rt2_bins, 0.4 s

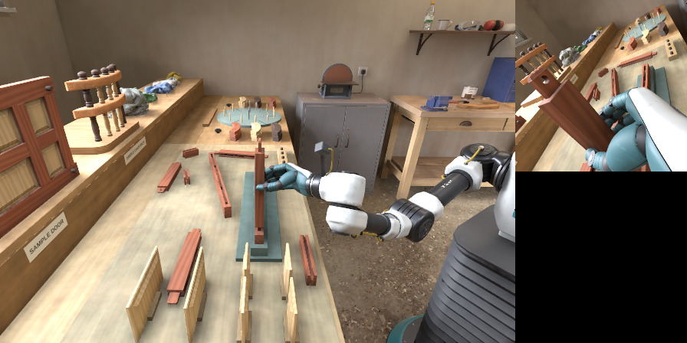R 721 -411 236, 76 -56 -33, -58 -81 3, 34, tips 15 23 124, 21 72 125, 5 73 125, -13 73 122, -27 71 109. Base. Camera 1090 145 598, -48 -76 -44, -84 54 1

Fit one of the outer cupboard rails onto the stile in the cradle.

0 128 128 119 128 128 128 204 128 128 128 128 128 128 128 128 128 128 128 128 128 128 128 128 128 128
